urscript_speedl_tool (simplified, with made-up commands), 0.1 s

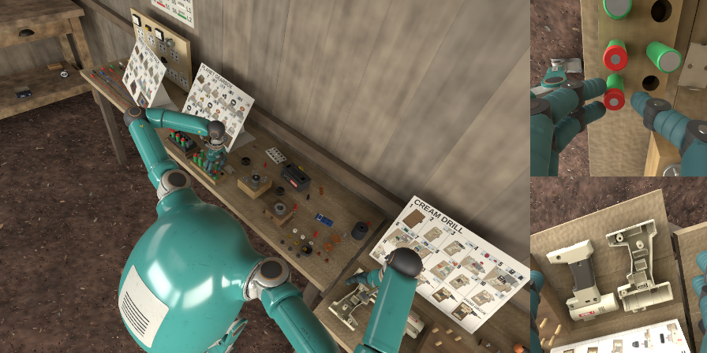R 399 852 338, 0 100 0, -52 0 86, 126, tips 0 -75 146, 12 74 147, -12 74 147. L -105 1004 953, 0 100 0, 70 0 72, 21, tips 0 19 146, 12 -18 147, -12 -19 147. Base. Camera 1075, 8 73 68, 99 -11 0

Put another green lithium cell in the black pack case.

right: speedl(in_tool([0.000, 0.000, 0.000, 0.00, 0.00, 0.00]), a=5)
right: rq_move(0)
right: set_thumb([0.000, 0.000, 0.000])
right: set_index([0.000, 0.000, 0.000])
right: set_middle([0.000, 0.000, 0.000])
left: speedl(in_tool([0.000, 0.000, 0.000, 0.00, 0.00, 0.00]), a=5)
left: rq_move(236)
left: set_thumb([0.000, -0.010, 0.000])
left: set_index([0.000, 0.010, 0.000])
left: set_middle([0.000, 0.010, 0.000])
set_base([0.000, 0.000, 0.00])
